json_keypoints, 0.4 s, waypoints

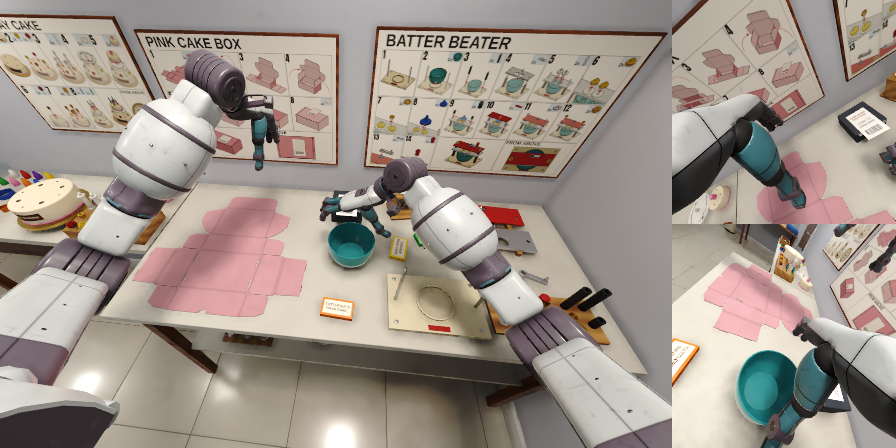R 654 20 146, 0 -1 -100, 26 97 -1, 119, tips 21 -45 130, 30 159 131, 6 160 131. L 743 287 348, 0 0 -100, -100 0 0, 119, tips 21 13 152, 30 -130 154, 6 -130 154. Base. Camera 107 10 748, 68 8 -73, 12 -99 0
{"right": {"points": [654.0, 20.9, 265.6, 635.7, -47.2, 146.1, 671.7, 87.0, 145.0], "thumb": [21.3, -44.6, 129.9], "index": [30.0, 159.4, 130.7], "middle": [5.6, 160.0, 131.5]}, "left": {"points": [743.1, 286.9, 467.7, 673.6, 286.9, 347.7, 812.6, 286.9, 347.6], "thumb": [21.4, 13.5, 151.9], "index": [29.9, -129.6, 153.6], "middle": [5.8, -130.1, 154.5]}, "base": [0.0, 0.0, 0.000]}

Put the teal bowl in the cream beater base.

{"right": {"points": [653.2, 20.9, 249.4, 636.1, -46.2, 129.2, 671.6, 88.2, 129.5], "thumb": [21.1, -45.0, 129.6], "index": [29.9, 159.9, 130.9], "middle": [5.7, 159.4, 132.0]}, "left": {"points": [742.8, 286.7, 467.9, 673.3, 286.7, 347.9, 812.3, 286.7, 347.9]}, "base": [0.0, 0.1, 0.000]}
